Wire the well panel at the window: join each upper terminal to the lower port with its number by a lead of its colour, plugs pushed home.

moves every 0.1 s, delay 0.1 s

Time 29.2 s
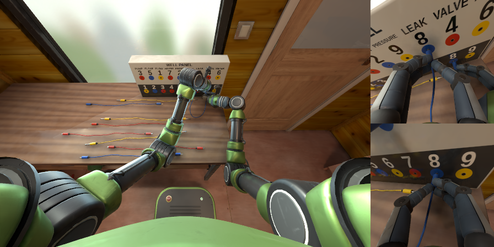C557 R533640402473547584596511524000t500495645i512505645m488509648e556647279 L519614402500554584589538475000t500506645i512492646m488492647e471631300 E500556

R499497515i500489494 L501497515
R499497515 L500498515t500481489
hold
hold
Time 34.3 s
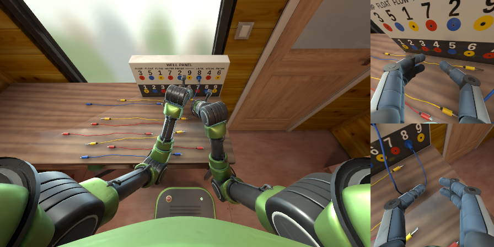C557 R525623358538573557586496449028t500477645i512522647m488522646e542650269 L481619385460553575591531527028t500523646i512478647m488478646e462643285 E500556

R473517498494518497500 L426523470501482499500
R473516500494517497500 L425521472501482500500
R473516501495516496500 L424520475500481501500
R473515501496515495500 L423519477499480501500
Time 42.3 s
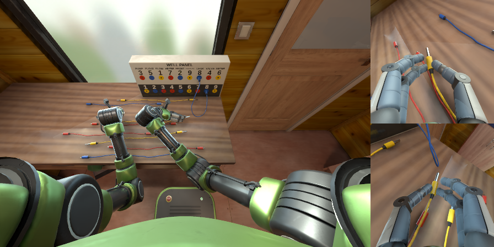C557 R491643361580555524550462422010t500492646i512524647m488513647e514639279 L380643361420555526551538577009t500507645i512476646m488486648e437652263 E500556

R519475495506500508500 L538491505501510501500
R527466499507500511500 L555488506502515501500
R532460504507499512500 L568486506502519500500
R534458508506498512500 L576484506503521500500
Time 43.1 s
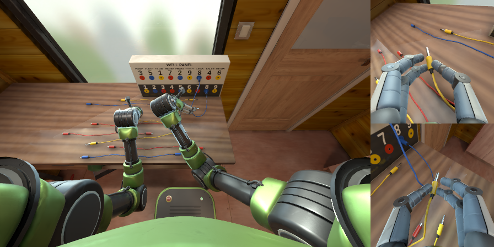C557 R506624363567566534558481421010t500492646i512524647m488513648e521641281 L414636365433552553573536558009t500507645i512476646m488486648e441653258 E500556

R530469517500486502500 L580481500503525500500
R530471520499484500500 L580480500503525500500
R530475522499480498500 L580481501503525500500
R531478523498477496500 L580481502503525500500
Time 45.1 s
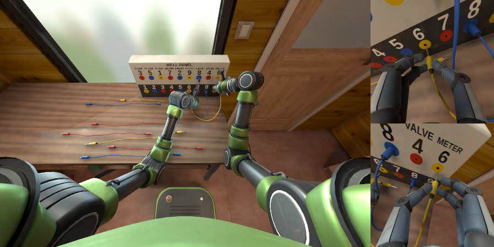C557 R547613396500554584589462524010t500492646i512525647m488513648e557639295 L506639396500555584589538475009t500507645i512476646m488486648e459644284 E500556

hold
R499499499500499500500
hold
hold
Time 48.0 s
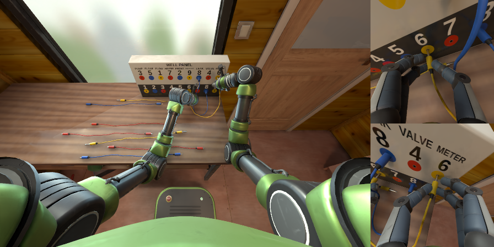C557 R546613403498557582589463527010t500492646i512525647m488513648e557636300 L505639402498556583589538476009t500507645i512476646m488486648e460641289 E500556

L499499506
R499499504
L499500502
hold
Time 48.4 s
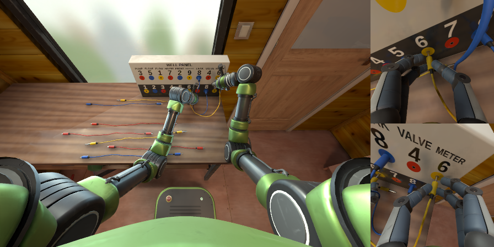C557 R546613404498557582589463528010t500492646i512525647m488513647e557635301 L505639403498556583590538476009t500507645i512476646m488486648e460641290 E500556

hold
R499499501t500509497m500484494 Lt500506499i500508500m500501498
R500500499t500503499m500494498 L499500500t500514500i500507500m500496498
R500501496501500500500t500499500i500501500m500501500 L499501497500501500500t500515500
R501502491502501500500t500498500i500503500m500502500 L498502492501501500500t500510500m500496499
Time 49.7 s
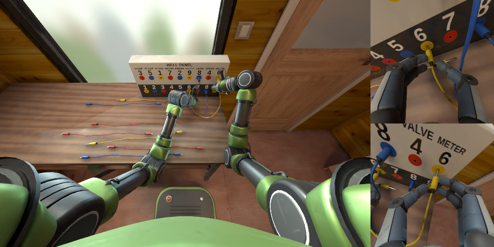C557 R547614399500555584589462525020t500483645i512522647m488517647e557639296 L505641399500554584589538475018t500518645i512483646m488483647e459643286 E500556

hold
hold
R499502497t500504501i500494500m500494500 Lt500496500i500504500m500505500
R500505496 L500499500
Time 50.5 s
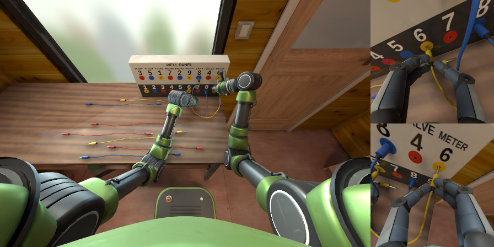C557 R547616399500555584589462525004t500489646i512510647m488510647e557639295 L505640400500555584589538475006t500513645i512488646m488491646e459643286 E500556

R499499499t500504498i500496498m500497498 Lt500496500i500505500m500504500
R498498499t500506497i500495497m500496497 Lt500496500i500499500m500499500
R498495501m500496497 L500499501t500495498i500504498m500504498
R498493502t500505498i500495498m500494498 L500498503t500487493i500512495m500512495
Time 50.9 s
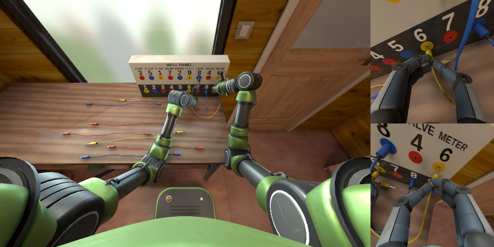C557 R547616399500555584589462525000t500492645i512507646m488509647e557639295 L505640400500554584589538475002t500509646i512489647m488492647e459643286 E500556

R498493504t500505498 L500498505t500480489i500519492m500518492
R498495506t500506497i500497499m500492497 L500498508t500479488i500519491m500519491
R499497508t500507497i500497499 L500500511m500518491
R499498511501500499500i500497499m500491497 L500500514
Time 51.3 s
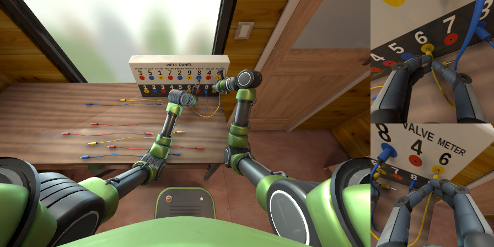C557 R546614400500555583589462525000t500493645i512504645m488509647e557638297 L505640401499554584589538476000t500507644i512491646m488494647e459642288 E500556

R499499514t500508496m500490496 L500501516
R499501517t500509496i500496499 L500500517
R499500517i500496498m500489495 Li500508497
R499499517t500510496i500495498m500488496 L499498510
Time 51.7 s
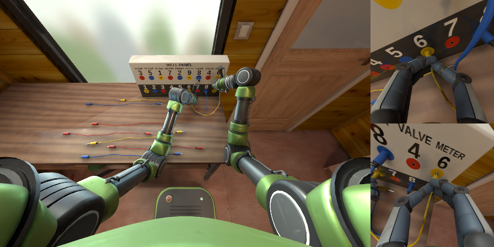C557 R546614403501555584589462524000t500494644i512503645m488509647e556637300 L505640405499555583589538475000t500506643i512500642m488494646e460641291 E500556

R499500514t500510495m500487495 L499498508
Rt500511494i500495497 L499498507
Rt500512494i500494497m500486494 L499498504
R498501507 L499498501
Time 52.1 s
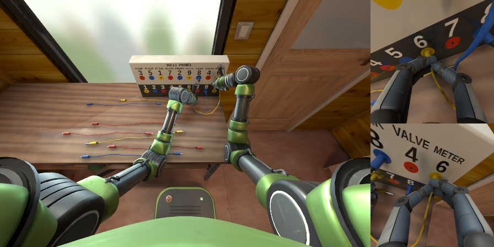C556 R547614406501555583589462524000t500494644i512502644m488509647e556636302 L505640406499555583589538475000t500506643i512500643m488494646e460640292 E500556

R498501504t500513494i500494497m500485494 L499498498
R498501501t500514493i500493497 L499498496
R498500498t500515492i500493496m500484493 L499498496
R498500496
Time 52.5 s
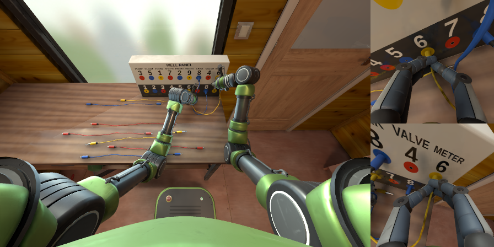C557 R546614405501555584589461524000t500494643i512501644m488509647e556636301 L505640405500555584589538475000t500506643i512500643m488494646e460641291 E500556

R498500496t500516492i500492496m500482492
hold
Rt500516491i500490495m500481491
hold
Rt500517490i500489494m500479490
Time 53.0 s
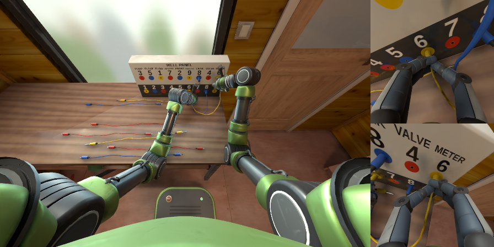C557 R546614404501554584589461524000t500496643i512501644m488510648e556637299 L505640403500554584589538475000t500506643i512500643m488494646e460641289 E500556

hold
Rt500514492i500492496m500482491 Lt500485492i500505497m500515492
Rt500501498i500503500m500494496 Lt500498498i500494501m500503497
Rt500486502i500516502m500507498 Lt500512502i500482504m500489500
Rt500481503i500520503m500512499 Lt500517503i500479504m500485500
Rt500481503m500513500 Lt500517502i500481503m500485500
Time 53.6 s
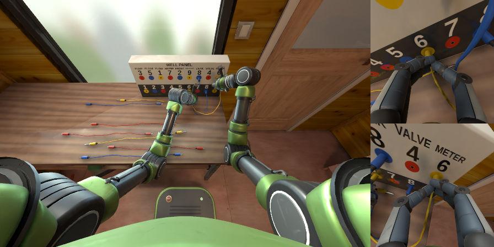C557 R546614403501554584589461524000t500493643i512506644m488511646e556637299 L505640403500554584589538475000t500508643i512495643m488491646e460641289 E500556

Rt500490501i500509501m500508501 Lt500509501m500491500
Rt500497500m500503500 Lt500503500i500497500m500497500
hold
R500499498 L500499498
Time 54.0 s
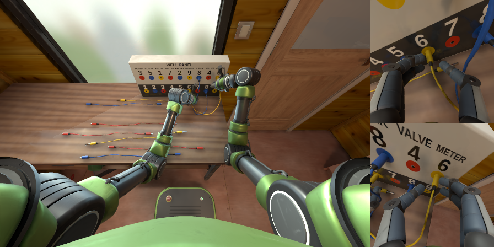C557 R546614404500554584589461525029t500476645i512522647m488523647e556637299 L505640403500554584589538475029t500524645i512477646m488477646e460641289 E500556

R500499495m500499500 L500499495
R500497491 L499495489
R500493487 L498487481
R498487483500501501500 L496475468
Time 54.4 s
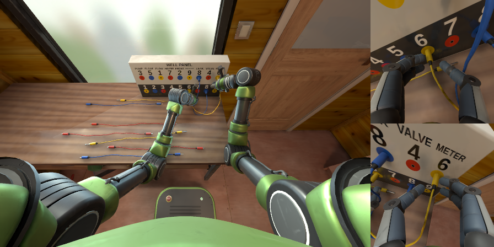C557 R546614403500554584589461525029t500476645i512522647m488522646e556637298 L505640402500555584589538475029t500524645i512478646m488477646e460642288 E500556

R495483478499503501500 L495463455502500499500
R488481474497506501500 L493453444504500498500
R479482472496510501500 L490448438506499497500
R469486471494515502500 L482447437507496496500
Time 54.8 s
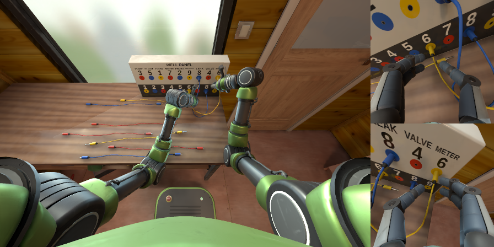C557 R545609397502555583590463522028t500476645i512522647m488522646e556638298 L504630390501553585589538476029t500524645i512478646m488477646e459644283 E500556

R458491470493522504500 L472450439508493495500
R451497469491528505500 L456459449508489494500
R447503469491532507500 L441472463507484494500
R448508470491533508500 L428487478505480495500
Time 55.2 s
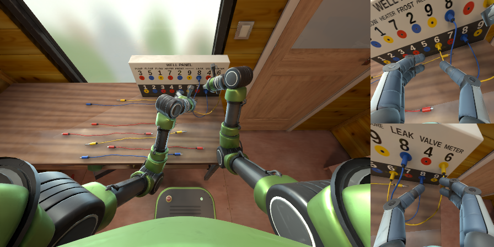C557 R534606388517562577594467506028t500476645i512522647m488522646e546638298 L496614372498546589592535484029t500524645i512478646m488477646e456648275 E500556

R452511472493532508500 L421499490502476497500
R458513475494530507500 L419508497500475498500
R463514477495528506500 L418514501498474499500
R467514479496526504500 L419518503497474499500
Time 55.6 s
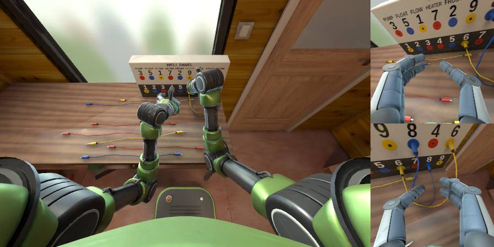C557 R519610379537570561593474474028t500476645i512522647m488522646e533637295 L472612367479543588595531507029t500524645i512478646m488477646e450651268 E500556

R469515480497524503500 L419520504497474499500
R470515482498522502500 L419521503496474499500
R471516483498521501500 L419522502496474499500
R472518484498520500500 L419522501496473500500
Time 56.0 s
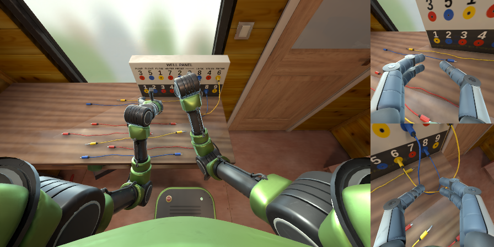C557 R509615372549574546583476451028t500476645i512522647m488522646e524637291 L445618368457547577590530532029t500524645i512478646m488477646e445652264 E500556

R472519485499519499500 L420523499496473500500
R472521485499518498500 L420523497496474500500
R472522486500517497500 L420523494496474500500
R471524486500516495500 L420524492495474500500
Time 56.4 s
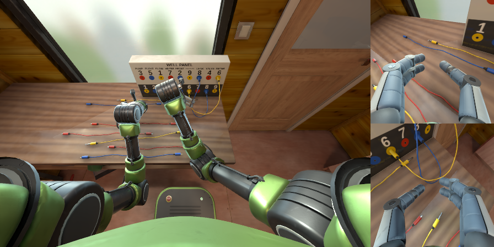C557 R500621367558574533571474434028t500476645i512522647m488522646e518636289 L419626368437550559577531555029t500524645i512478646m488477646e442652264 E500556

R470526486501515493500 L420524489496474500500
R469529486501513491500 L421524487496474500500
R469532487501512490500 L422524484496475500500
R468535486501511488500 L424524481497475500500
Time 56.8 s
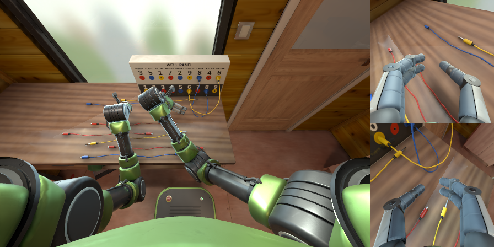C557 R491629363568570522556470423028t500476645i512522647m488522646e512635286 L392634365424553536559534573029t500524645i512478646m488477646e438652265 E500556

R468538487501510487500 L426525478497476500500
R471538487501507487500 L436526479497479500500
R477535488501504490500 L451525484498484500500
R486528490501502494500 L470521491499490501500
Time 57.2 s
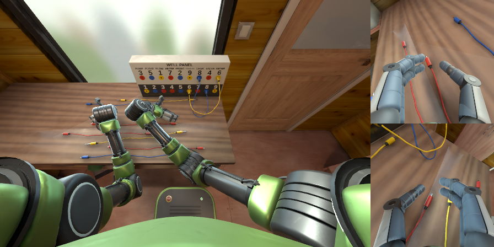C557 R480641359579559514542464417028t500476645i512522647m488522646e506632284 L368642358417555513538537585029t500524645i512478646m488477646e434651267 E500556

R494517494 L486512496
L495505498
R500502498500500500500
hold
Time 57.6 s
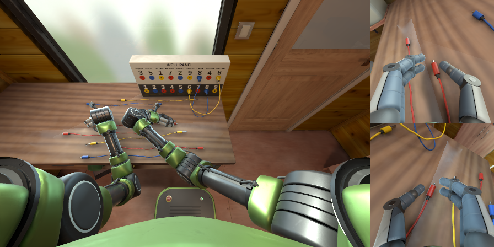C557 R477648356583554513538462416028t500476645i512522647m488522646e504631282 L360648356416554505530538588029t500524645i512478646m488477646e433651267 E500556

hold
L501499499
hold
hold
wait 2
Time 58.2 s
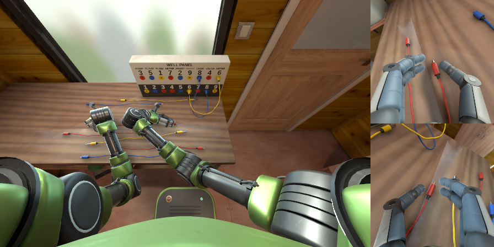C557 R477648356583554513538462416028t500476645i512522647m488522646e504631282 L360648356416554505530538588029t500524645i512478646m488477646e433651267 E500556

R502499499 L502498499
hold
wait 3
R503505499500498500500i500499500 L504505501500497500500t500499500
R504510499500497500500t500508497i500493498m500494498 L506510503500494500500t500491497i500506498m500506498
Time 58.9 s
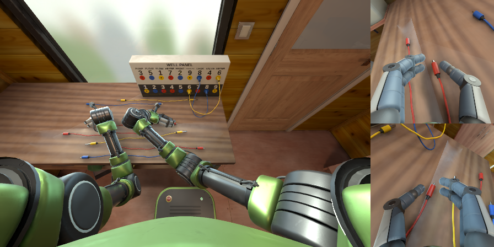C557 R477648356583554513538462416028t500476645i512522647m488522646e504631282 L361648356416554505530538588029t500524645i512478646m488477646e433651267 E500556

R504514499500497500500t500503500i500497500m500497500 L506514503t500497500i500503500m500503500
R502514499t500506499i500495499m500495499 L503514501t500493498i500505499m500505499
R501510499t500515494i500488496m500488496 L502510500t500484494i500513496m500513496
Rt500501500i500498500m500499500 Lt500499500i500501500m500501500
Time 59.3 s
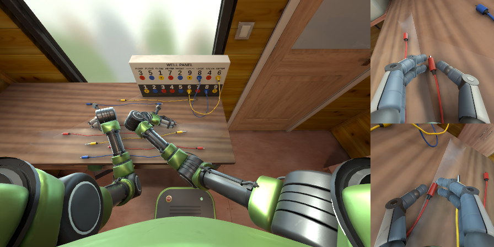C557 R478652356583554516541462417017t500483644i512517646m488517645e506633281 L362652357416554501525538589017t500516644i512482645m488482645e433651268 E500556

Rt500506499i500494499m500494499 Lt500494499i500506499m500506499
Rt500491504i500507502m500505502 L501500499t500511505i500494503m500495503
Rt500490505i500506502m500505503 Lt500511504
Rt500488505m500506503 Lt500513504m500495502
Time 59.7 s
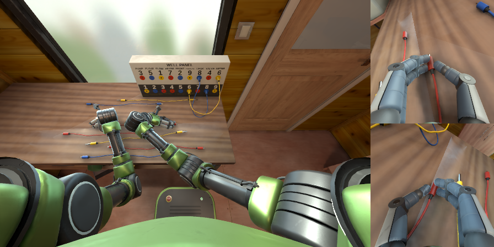C557 R477653356583554516541462417010t500488643i512514645m488516646e506633281 L362653357416554501525538589010t500512643i512485646m488484646e433651267 E500556

Rt500487504m500502501 Lt500503502i500493501m500508500
Rt500487503m500500499 Lt500491500i500493500m500516496
Rt500486504m500499499 Lt500482496
Rt500485504 Lm500515494
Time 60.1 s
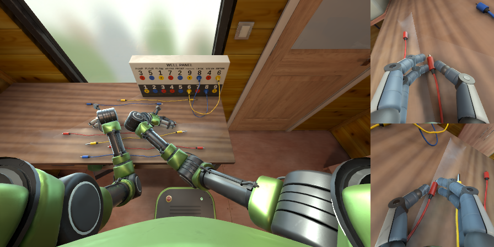C557 R477652357583554516541462417015t500486644i512518647m488519647e505633281 L362653357416554501525538589011t500511645i512478647m488487647e433651268 E500556

Rt500484504 Lt500487495m500522490
Rt500483504 Lt500491496m500525488
Rt500483504
Rt500482504
Rt500482504 Lm500524489
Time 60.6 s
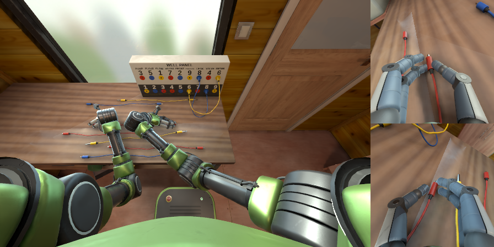C557 R477652357583554516541462417017t500484645i512518647m488519647e505633281 L362653357416554501525538589009t500507645i512476647m488486647e433651268 E500556

Rt500481504
hold
Rt500480504
Rt500480503
hold
Rt500480503
Rt500499501i500506500m500484496
Rt500518496
Rt500519496i500505500
